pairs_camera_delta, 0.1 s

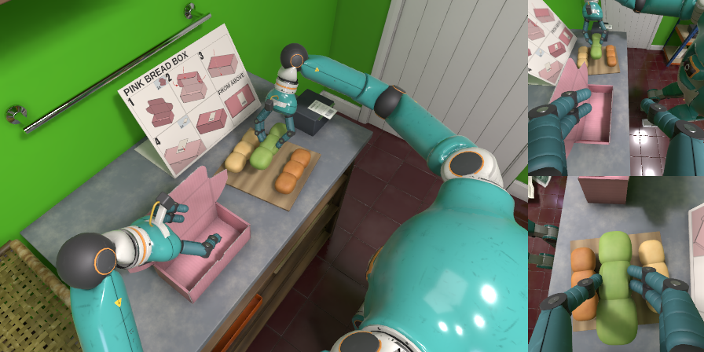R 20 -105 1075, -25 85 46, -86 -41 31, 35, tips 0 -27 145, 12 24 146, -12 26 147. L -126 93 697, 44 -7 89, 80 48 -36, 70, tips 0 44 145, 12 -43 147, -12 -43 147. Base. Camera 916, 0 -61 -79

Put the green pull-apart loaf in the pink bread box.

R: position x=+8 y=-7 z=-20 rotation rx=+1.7 ry=+4.6 rz=+3.9 grip=-3 thumb thumb_x=+0 thumb_y=+2 thumb_z=+0 index index_x=+0 index_y=+0 index_z=+1 middle middle_x=+0 middle_y=-3 middle_z=-1 | L: position x=+0 y=+0 z=+0 grip=+1 thumb thumb_x=+0 thumb_y=+0 thumb_z=+0 index index_x=+0 index_y=-1 index_z=-1 middle middle_x=+0 middle_y=-1 middle_z=-1 | base forward=+0 left=+0 turn_left=+0.0
